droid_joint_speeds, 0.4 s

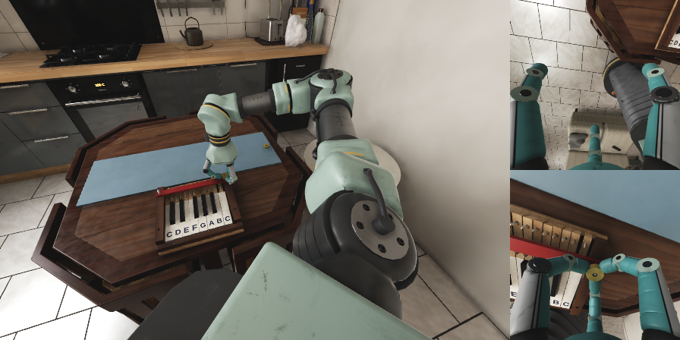R joints 106 71 -115 110 -117 94 -31, 418 -410 808, 0 1 -100, -76 -65 0, 18, tips 0 -17 130, 14 8 132, -15 9 132. L joints 122 24 -100 77 -106 125 -81, 523 136 1081, 0 0 -100, 0 -100 0, 142, tips 0 82 147, 71 -41 147, -71 -41 147. Torso joints 248. Base. Head -56 43. Camera 71 -71 1289, 41 -61 -68, -83 -56 0

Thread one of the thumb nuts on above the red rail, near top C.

[-0.23, 0.04, 0.29, 0.01, -0.11, 0.12, 2.15, 0.98, 0.000, 0.000, 0.000, 0.000, 0.000, 0.000, 0.001, -0.002, -0.002, 0.00, 0.00, 0.00, 0.00, 0.00, 0.00, 0.00, 0.00, 0.000, 0.000, 0.000, 0.000, 0.000, 0.000, 0.000, 0.000, 0.000, 0.000, 0.000, 0.000, 0.000, 0.00, 0.00]
